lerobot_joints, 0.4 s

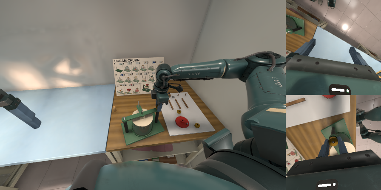R joints 100 62 -108 118 -90 80 163, 393 -261 1011, 0 0 -100, -95 30 0, 27. L joints 114 57 -84 122 -64 105 -111, 338 214 1201, 0 0 -100, 0 100 0, 110. Torso joints 472. Base. Camera 106 -35 1408, 69 -31 -66, -42 -91 0
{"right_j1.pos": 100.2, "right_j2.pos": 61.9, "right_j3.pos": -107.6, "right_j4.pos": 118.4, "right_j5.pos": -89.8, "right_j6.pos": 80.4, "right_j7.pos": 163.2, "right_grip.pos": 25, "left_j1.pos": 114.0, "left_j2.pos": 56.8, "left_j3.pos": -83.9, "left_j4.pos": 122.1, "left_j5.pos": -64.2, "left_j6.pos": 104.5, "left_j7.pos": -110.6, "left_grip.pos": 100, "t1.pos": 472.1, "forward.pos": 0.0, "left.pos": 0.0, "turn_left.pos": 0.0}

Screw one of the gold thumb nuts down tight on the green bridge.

{"right_j1.pos": 100.1, "right_j2.pos": 62.0, "right_j3.pos": -107.5, "right_j4.pos": 118.2, "right_j5.pos": -89.8, "right_j6.pos": 80.3, "right_j7.pos": 164.1, "right_grip.pos": 0, "left_j1.pos": 114.0, "left_j2.pos": 56.7, "left_j3.pos": -83.9, "left_j4.pos": 122.0, "left_j5.pos": -64.3, "left_j6.pos": 104.5, "left_j7.pos": -110.6, "left_grip.pos": 100, "t1.pos": 472.4, "forward.pos": -0.1, "left.pos": -0.1, "turn_left.pos": 0.0}
